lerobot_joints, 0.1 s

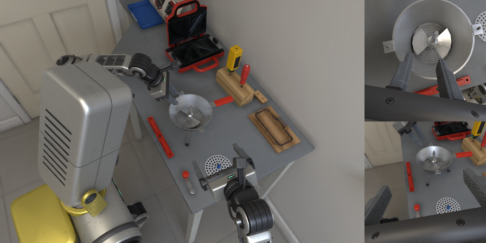R joints 52 42 -17 127 -82 78 -14, 374 -77 1150, 24 87 -43, 97 -19 16, 110. L joints 65 71 -50 124 -101 79 16, 445 253 1011, 47 -23 -85, -54 -84 -8, 35. Torso joints 383. Base. Camera 108 -298 1815, 31 46 -83, 84 -54 2
{"right_j1.pos": 52.2, "right_j2.pos": 41.5, "right_j3.pos": -16.5, "right_j4.pos": 127.4, "right_j5.pos": -81.9, "right_j6.pos": 77.8, "right_j7.pos": -14.1, "right_grip.pos": 100, "left_j1.pos": 64.6, "left_j2.pos": 70.8, "left_j3.pos": -49.8, "left_j4.pos": 123.8, "left_j5.pos": -100.8, "left_j6.pos": 79.0, "left_j7.pos": 15.7, "left_grip.pos": 32, "t1.pos": 382.6, "forward.pos": 0.0, "left.pos": 0.0, "turn_left.pos": 0.0}

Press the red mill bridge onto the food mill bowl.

{"right_j1.pos": 52.2, "right_j2.pos": 41.5, "right_j3.pos": -16.6, "right_j4.pos": 127.5, "right_j5.pos": -82.0, "right_j6.pos": 77.8, "right_j7.pos": -14.1, "right_grip.pos": 100, "left_j1.pos": 59.5, "left_j2.pos": 81.1, "left_j3.pos": -48.6, "left_j4.pos": 125.9, "left_j5.pos": -92.2, "left_j6.pos": 71.7, "left_j7.pos": 0.6, "left_grip.pos": 32, "t1.pos": 382.6, "forward.pos": -0.1, "left.pos": 0.0, "turn_left.pos": 0.0}
